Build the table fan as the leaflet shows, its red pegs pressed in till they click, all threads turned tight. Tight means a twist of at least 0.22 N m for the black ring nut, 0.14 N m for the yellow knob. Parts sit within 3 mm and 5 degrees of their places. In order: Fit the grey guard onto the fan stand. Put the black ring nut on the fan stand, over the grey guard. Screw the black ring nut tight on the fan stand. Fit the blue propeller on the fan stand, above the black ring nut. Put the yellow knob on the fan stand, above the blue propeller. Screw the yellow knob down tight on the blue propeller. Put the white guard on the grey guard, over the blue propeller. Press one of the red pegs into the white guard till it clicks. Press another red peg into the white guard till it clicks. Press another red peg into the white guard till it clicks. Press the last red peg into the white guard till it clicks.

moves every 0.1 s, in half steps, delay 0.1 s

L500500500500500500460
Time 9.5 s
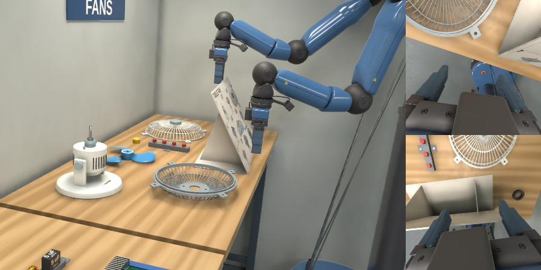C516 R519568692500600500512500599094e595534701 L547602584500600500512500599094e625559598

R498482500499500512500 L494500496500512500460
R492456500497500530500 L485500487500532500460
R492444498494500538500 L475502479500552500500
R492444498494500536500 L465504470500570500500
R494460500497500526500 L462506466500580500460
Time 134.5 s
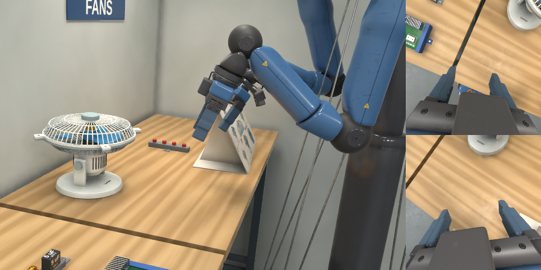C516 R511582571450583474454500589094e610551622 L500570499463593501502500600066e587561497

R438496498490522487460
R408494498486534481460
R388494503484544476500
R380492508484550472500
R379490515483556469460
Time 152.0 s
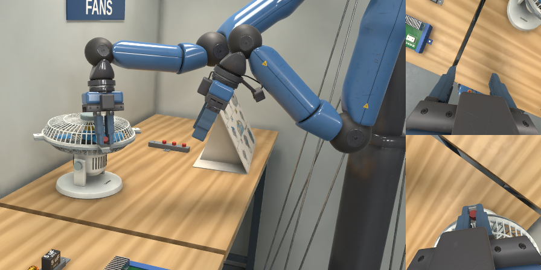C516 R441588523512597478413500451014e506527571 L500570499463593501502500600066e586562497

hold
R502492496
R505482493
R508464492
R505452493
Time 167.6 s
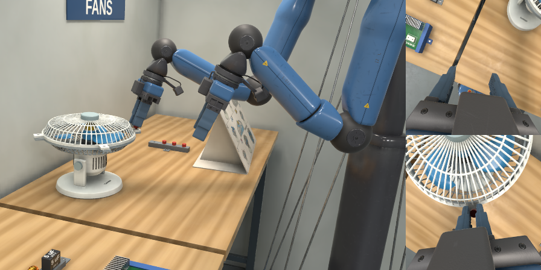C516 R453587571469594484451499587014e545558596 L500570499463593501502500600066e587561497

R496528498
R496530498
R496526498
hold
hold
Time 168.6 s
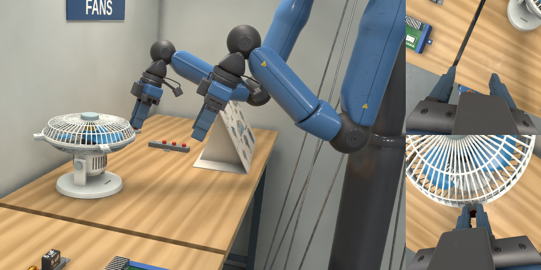C516 R453588571471594484451500587014e545558596 L499570499463593501502500600066e586562497

R500494500500500500516
R500494500500500500500
hold
hold
hold
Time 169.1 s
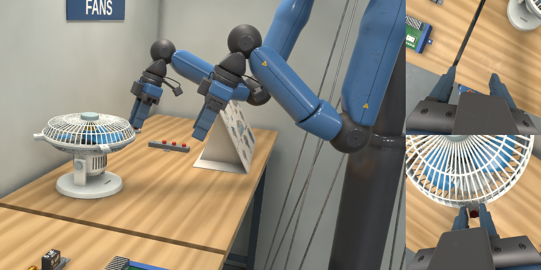C516 R453587571470594484451500587030e545558596 L499570499463593501502500600066e587561497

hold
hold
hold
R500500500
hold
R499484502
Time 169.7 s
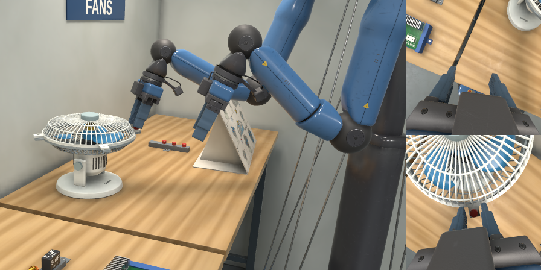C516 R453587571470594484451500587030e545558596 L500570499463593501502500600066e587561497

R498458504498504499500
R482448523494522493500
R456456553486552481500
R442474576481574473500
R444494583482584471500
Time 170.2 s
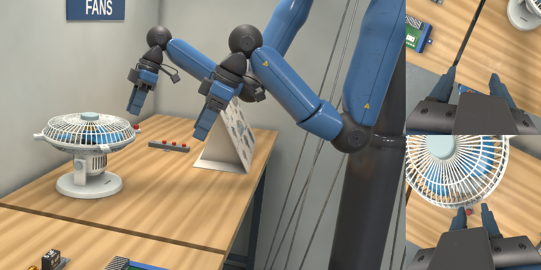C516 R447577579475595484478510597030e532553598 L500570499463593501502500600066e587561497

R451508581486586470500
R460516581488586471500
R470522578489588474500
R478526578493588475500
R485530578496588474500
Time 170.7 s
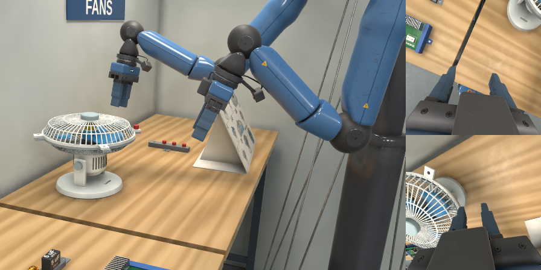C516 R435581601490599486560517578030e517544606 L499570499463593501502500600066e587561497

R492532577498588473500
R501532576502588475500
R510530574504588476500
R520530571506588476500
R529530571509588478500
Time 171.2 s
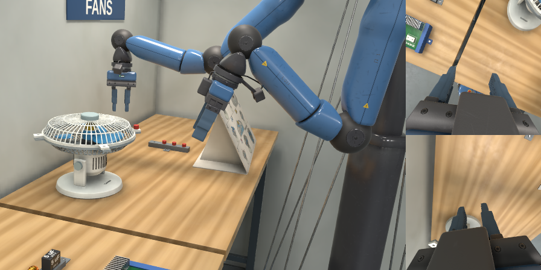C516 R435590621503599488599498513030e511539613 L499570499463593501502500600066e587561497

R538530570512588477500
R543530568514588478500
R552530567516588476500
R562532565518586477500
R569530563522586479500
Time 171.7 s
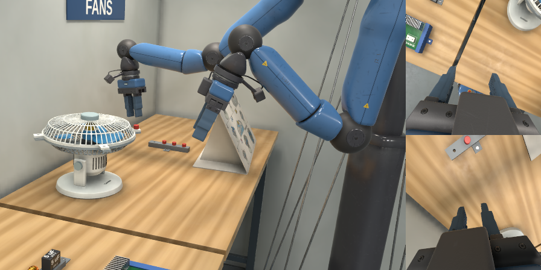C516 R446598640517598491572481433030e512537621 L500570499463593501502500600066e587561497

R577530560524586478500
R582530558526584478500
R589530557528582479500
R573536543522562483500
R537546520512530492500
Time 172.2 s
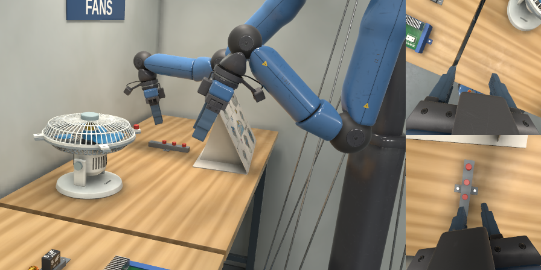C516 R467607657531595494497494400030e521543626 L500570499463593501502500600066e587561497

R509538504
R500518500502502501500
hold
hold
hold
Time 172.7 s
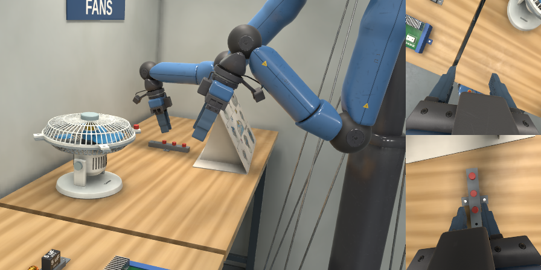C516 R472615660533594494482500402030e522544627 L499570499463593501502500600066e587561497

R500516500
R498532499
R496538498
R497536501
R500532500
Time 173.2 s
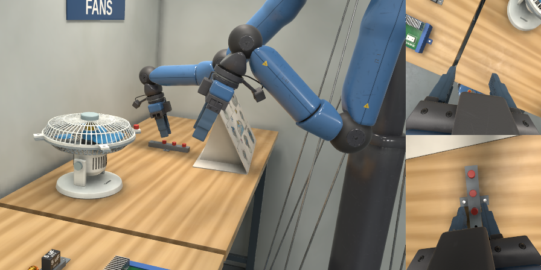C516 R472620660533594494482500402030e520542628 L500570499463593501502500600066e587561497

R500524500500500500500
R500512500
hold
hold
R500500500500500500470
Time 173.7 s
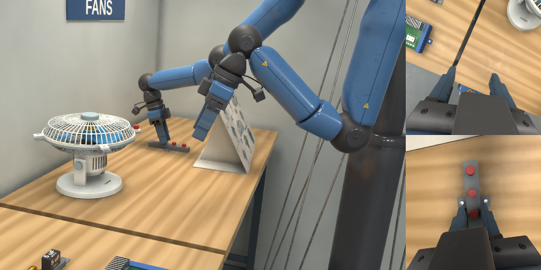C516 R472626660534594494482500402030e517539629 L500570499463593501502500600066e587561497

hold
hold
hold
hold
hold
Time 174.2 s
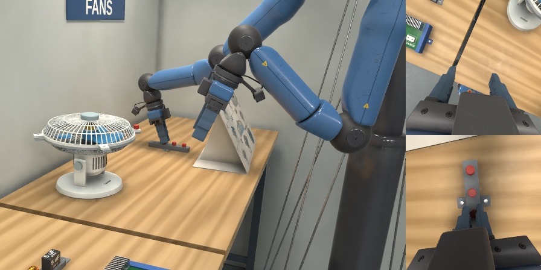C516 R472626660534594494482500402014e517539629 L500570499463593501502500600066e587561497

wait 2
R501472498
R496444494499496502500
R466436473496484505500
R434440446495470507500
R419444429494460508500
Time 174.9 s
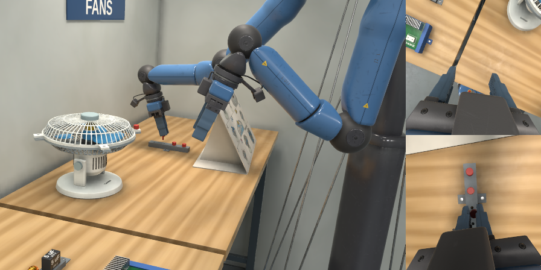C516 R469616657532595495488499401014e520542626 L500570499463593501502500600066e587561497

R415446423494458510500
R418446420494456510500
R424444418495456511500
R431442415495454511500
R437440413496452509500
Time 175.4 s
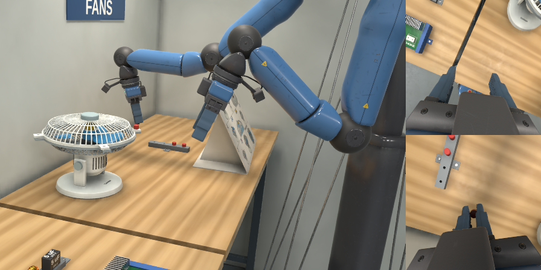C516 R446601636524597502529495404014e510537616 L499570499463593501502500600066e587561497

R441440408499452508500
R449440405499452508500
R454440403501450507500
R461440401501450507500
R470440396502450505500
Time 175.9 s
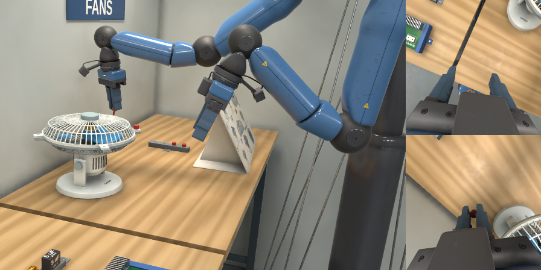C516 R430584610513599510570498428014e503531603 L500570499463593501502500600066e587561497

R479442394504448506500
R487446391505446504500
R495454387506448502500
R503462384507448503500
R512472384510448502500
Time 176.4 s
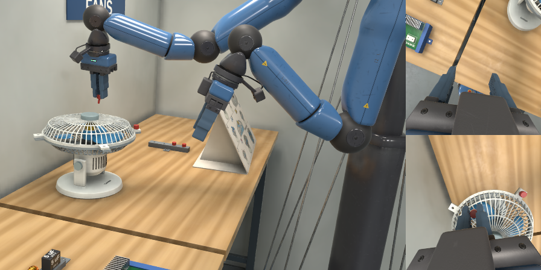C516 R425569580502598518596504472014e501526586 L500570499463593501502500600066e587561497

R521486383511448500500
R530498382511450500500
R535514385512450498500
R539526391512452498500
R542538398512458498500
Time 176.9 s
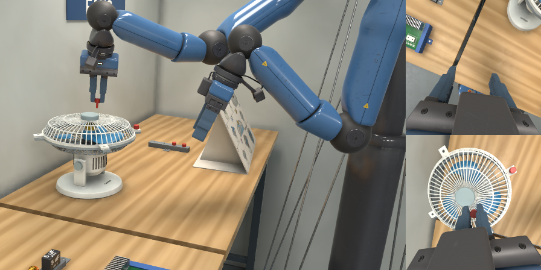C516 R431567547490596526597504522014e506526568 L500570499463593501502500600066e587561497

R541548411510464498500
R526550444505478498500
R511546479503490499500
R502528496
hold
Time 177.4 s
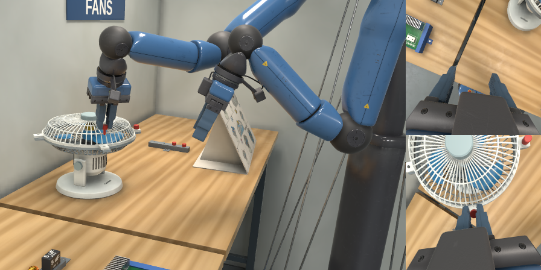C516 R440579527484594531588499548014e513525558 L500570499463593501502500600066e587561497

R499500502
hold
R503500499
R503506493499502502500
R504512486
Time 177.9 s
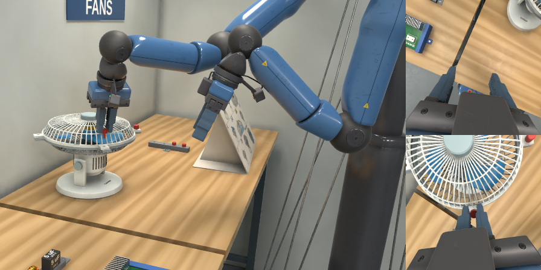C516 R439580528484594530588500548014e513526558 L500570499463593501502500600066e587561497

R503514488
R500514494
R501512498498500499500
R502508501
R499508502
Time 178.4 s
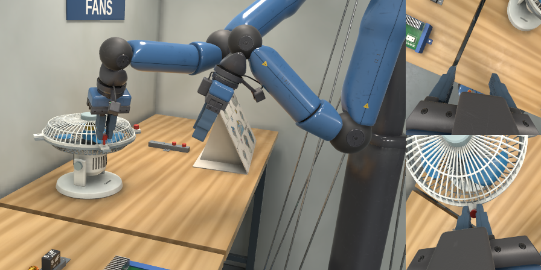C516 R440584525484594530588500547014e513524557 L500570499463593501502500600066e587561497

R500506500
hold
hold
hold
R500502500
R500504500
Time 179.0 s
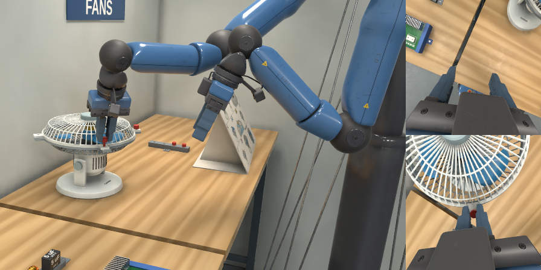C516 R440585525484594529588500547014e513524557 L500570499463593501502500600066e587561497

R502502501
R504500500
R507500499
hold
R504500500
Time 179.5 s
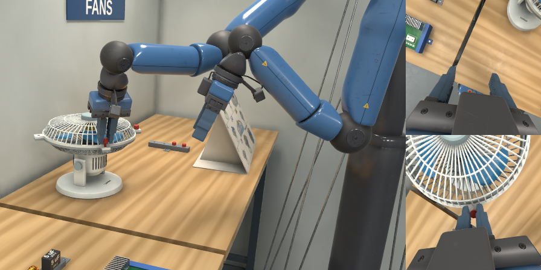C516 R440586525483594529588501547014e513525557 L500570499463593501502500600066e587561497

hold
R504504500
R504506500
R504508500
hold
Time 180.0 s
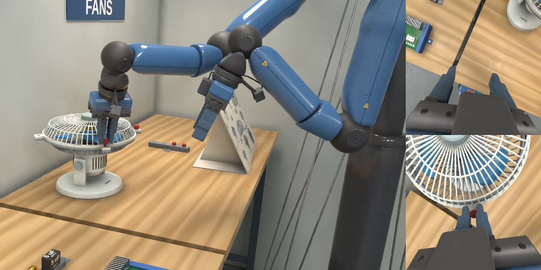C516 R440586525483594530588501547014e513525557 L500570499463593501502500600066e587561497

hold
hold
R502502501
R501500503
R501502503
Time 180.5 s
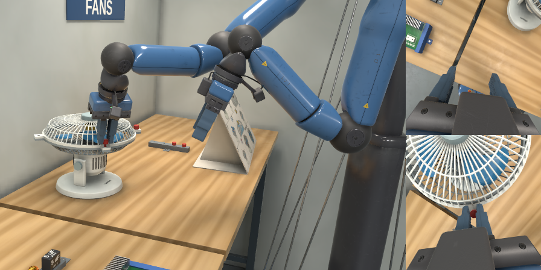C516 R440587525483594530588501547014e513525557 L500570499463593501502500600066e587561497

R501506503
R501514503
R500520504
R500526504
R500530506
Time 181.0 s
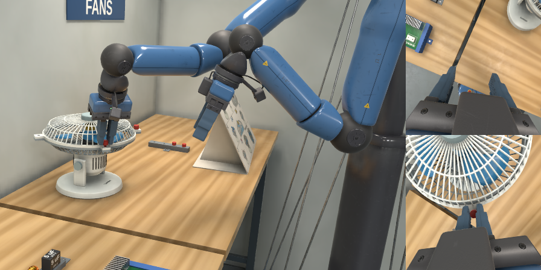C516 R440587525483594529588501547014e513524557 L500570499463593501502500600066e587561497

R500526506
hold
hold
R500510504
R501496503
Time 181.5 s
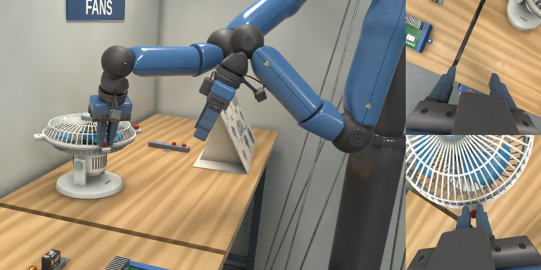C516 R440588525483594529588501547014e512524556 L500570499463593501502500600066e587561497

R501494503
hold
hold
R501494503502500501516
hold
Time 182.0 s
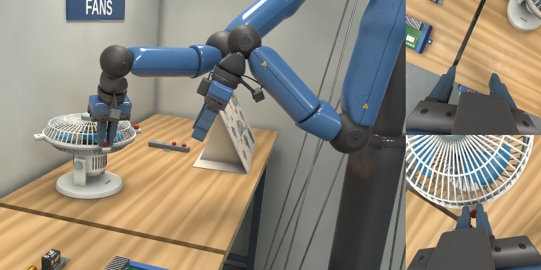C516 R441588525484594529588500547014e513525557 L499570499463593501502500600066e586562497

hold
hold
R502498501
hold
hold
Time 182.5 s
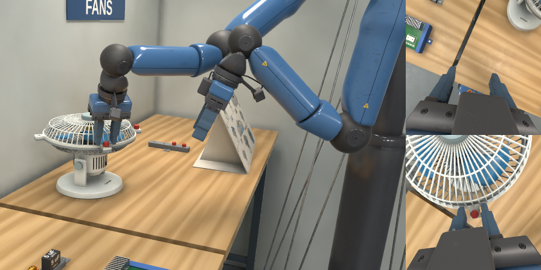C516 R441588526484594530588500547030e513525557 L500570499463593501502500600066e587561497

hold
R500476500 L518500499500500500466
R501454503497498501500 L535500499
R511452509495484502500 L539498501
R523462518494470504500 L537498500
R528466522493464506500 L534500501
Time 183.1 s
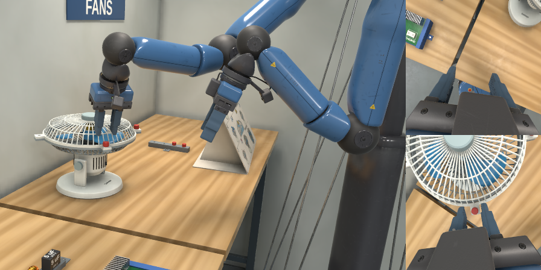C516 R441580526482595527585502552030e515529559 L505570499463593501502500600066e592562497

R529464523492460508500 L532500500
R533458529494452510500 L528500501
R538454533494442515500 L524500499
R546446536496436520500 L518500499
R552438541497430527500
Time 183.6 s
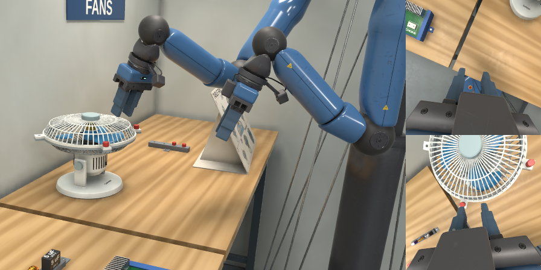C516 R450569533465593508555513583030e530546572 L513570499463593501502500600032e600562497

R555434545501426533500
R555432545506428537500
R554430542510432543500
R552432541513436547500 L500500500
R546440536515448543500
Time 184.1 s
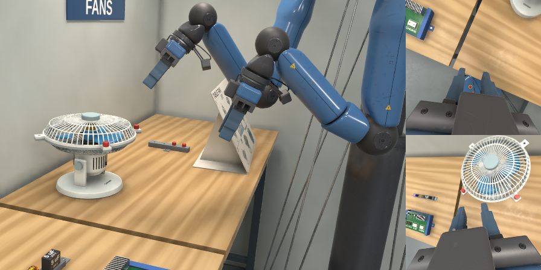C516 R465550545440577478486517598030e550559589 L515570499463593501502500600032e601562497

R534454527511462535500
R521472517506478522500
R508490506502492510500
R500498500
hold
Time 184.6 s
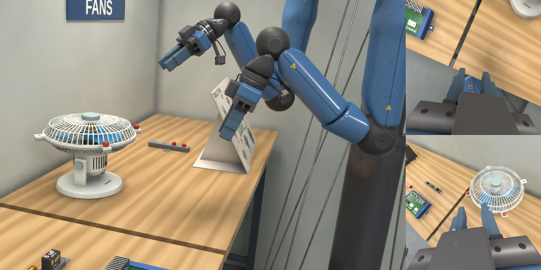C516 R474540551430562464454500589030e563561598 L515570499463593501502500600032e601562497

hold
hold
hold
L502498501
hold
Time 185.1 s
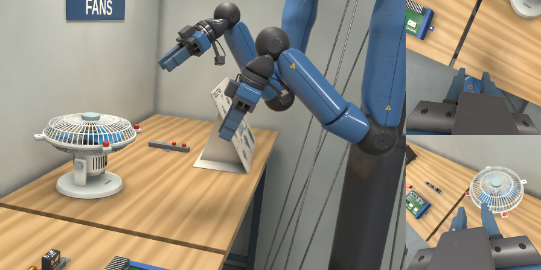C516 R473540551430562464454500589030e563561598 L515570498463593501502500600032e601562497

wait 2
B500500498
B500501491
B500502482
B500502472
B500503463
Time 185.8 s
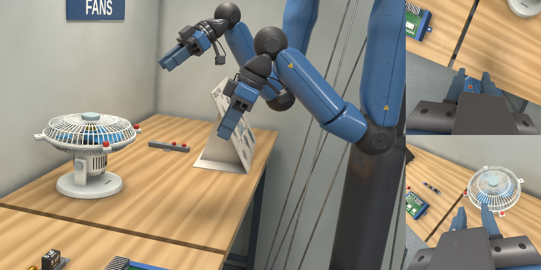C516 R473540554429562466457500590030e564561598 L513570501463593502505500600032e600562496

B500504455
B500504448
B500505441
B500505435
B501506429
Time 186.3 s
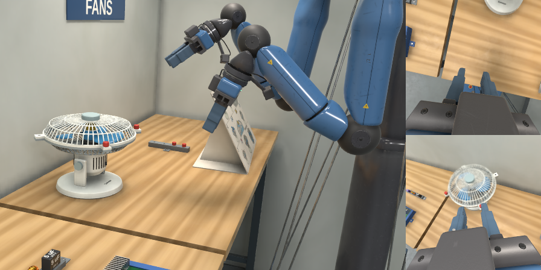C516 R476540576424562479474500597030e573561602 L505570516464593508523500597032e590562496

B501506426
L500500500 B500506424
B500506422
B500507421
B500507423
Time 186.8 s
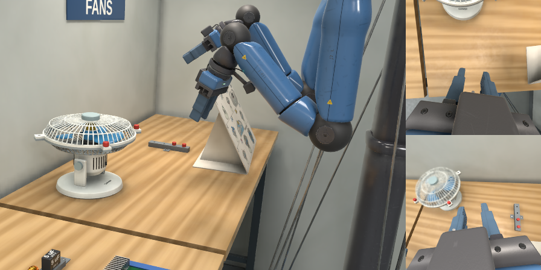C516 R488540608422562502503500600030e589561606 L499570542468593518550500587032e574562498

B500506425
B501505428
B501505432
B500505437
B500505444
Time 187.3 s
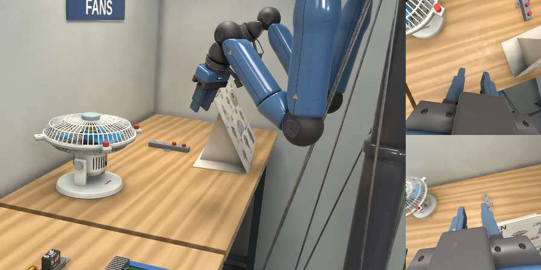C516 R509540635425562524531500595030e604561604 L500570568475593527572500569032e560562506

B500504451
B500503459
B500503467
B500502476
B500501486
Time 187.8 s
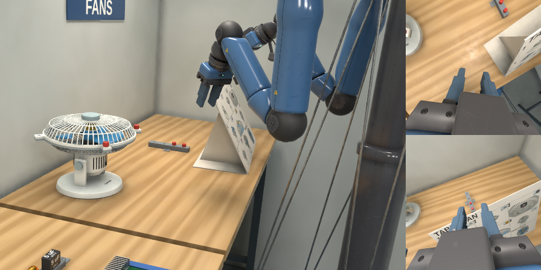C516 R525540648431562537548500588030e614561601 L505570584480593531584500555032e552562512

hold
hold
hold
hold
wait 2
R500504500 L500504500
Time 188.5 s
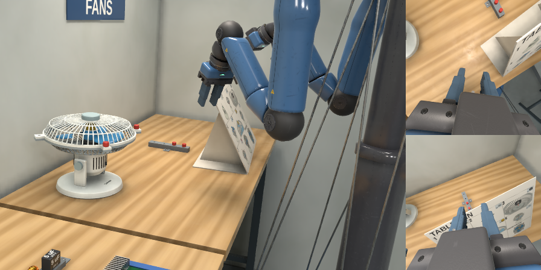C516 R528540650432562539550500587030e615561600 L506570587481593531585500553032e551562513

R500516500e500516500 L500516500e500516500
R500532500e498534501 L500532500e498534501
R500544500e502542499 L500544500e502542499
R500550500e507542495 L500548500e504540495
R500546500e505540497 L500546500e502540496
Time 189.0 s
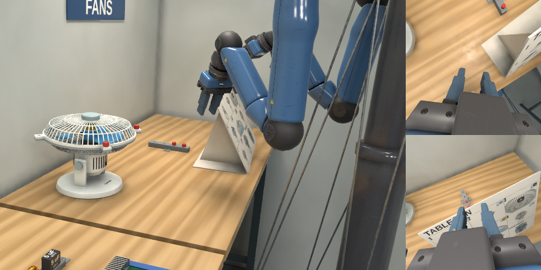C516 R527548650432562539550500587030e616567600 L506578587481593531585500553032e552568512

R500540500e502540499 L500542500e502540499
R500536500e498540501 L502536499e498540501
R500538500e498540501 L502536499e498540501
R500538500e498540501 L500538500e498540501
R500534500e495540503 L500534500e498540504
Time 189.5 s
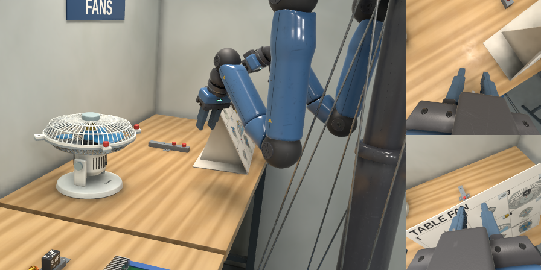C516 R527560650432562539550500587030e616579599 L506590587481593531585500553032e552579512

R500522500e489534505 L500522500e496536508
hold
hold
hold
hold
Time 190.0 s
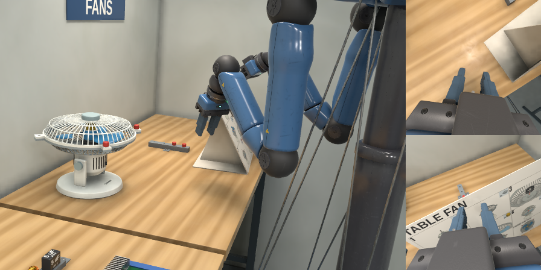C516 R527563650432562539550500587030e615585600 L506594587481593531585500553032e551586513

R502500499
L493498505500502500500
L472492519501508502500
L450482537504514502500
L431472559506522505500
